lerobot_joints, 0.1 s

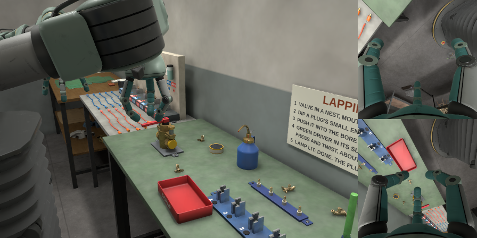R joints 104 17 -87 97 -115 118 91, 463 -25 249, 0 0 -100, -64 77 0, 41, tips 0 -29 146, 25 14 146, -25 14 146. L joints 86 94 -62 138 -121 133 -92, 248 409 221, 0 0 -100, 0 -100 0, 142, tips 0 82 147, 71 -41 147, -71 -41 147. Torso joints 251. Base. Camera 347 -700 468, 26 91 -32, 96 -28 -3
{"right_j1.pos": 104.4, "right_j2.pos": 16.9, "right_j3.pos": -87.0, "right_j4.pos": 96.6, "right_j5.pos": -114.9, "right_j6.pos": 117.5, "right_j7.pos": 91.3, "right_grip.pos": 29, "right_thumb_x.pos": 0.0, "right_thumb_y.pos": -28.8, "right_thumb_z.pos": 146.3, "right_index_x.pos": 24.6, "right_index_y.pos": 14.2, "right_index_z.pos": 146.3, "right_middle_x.pos": -24.6, "right_middle_y.pos": 14.5, "right_middle_z.pos": 146.2, "left_j1.pos": 85.6, "left_j2.pos": 93.9, "left_j3.pos": -61.9, "left_j4.pos": 138.4, "left_j5.pos": -120.7, "left_j6.pos": 133.1, "left_j7.pos": -92.0, "left_grip.pos": 100, "left_thumb_x.pos": 0.0, "left_thumb_y.pos": 82.0, "left_thumb_z.pos": 146.6, "left_index_x.pos": 71.1, "left_index_y.pos": -41.0, "left_index_z.pos": 146.5, "left_middle_x.pos": -71.1, "left_middle_y.pos": -41.0, "left_middle_z.pos": 146.5, "t1.pos": 251.0, "forward.pos": 0.0, "left.pos": 0.0, "turn_left.pos": 0.0}

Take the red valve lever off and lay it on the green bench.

{"right_j1.pos": 104.4, "right_j2.pos": 16.3, "right_j3.pos": -87.3, "right_j4.pos": 95.8, "right_j5.pos": -115.0, "right_j6.pos": 117.5, "right_j7.pos": 91.1, "right_grip.pos": 29, "right_thumb_x.pos": 0.0, "right_thumb_y.pos": -28.6, "right_thumb_z.pos": 146.0, "right_index_x.pos": 24.9, "right_index_y.pos": 14.4, "right_index_z.pos": 146.4, "right_middle_x.pos": -24.9, "right_middle_y.pos": 14.8, "right_middle_z.pos": 146.3, "left_j1.pos": 85.3, "left_j2.pos": 94.2, "left_j3.pos": -62.3, "left_j4.pos": 137.8, "left_j5.pos": -120.8, "left_j6.pos": 132.5, "left_j7.pos": -92.6, "left_grip.pos": 100, "left_thumb_x.pos": 0.0, "left_thumb_y.pos": 82.0, "left_thumb_z.pos": 146.6, "left_index_x.pos": 71.1, "left_index_y.pos": -41.0, "left_index_z.pos": 146.5, "left_middle_x.pos": -71.1, "left_middle_y.pos": -41.0, "left_middle_z.pos": 146.5, "t1.pos": 251.0, "forward.pos": 5.9, "left.pos": 11.8, "turn_left.pos": 0.5}
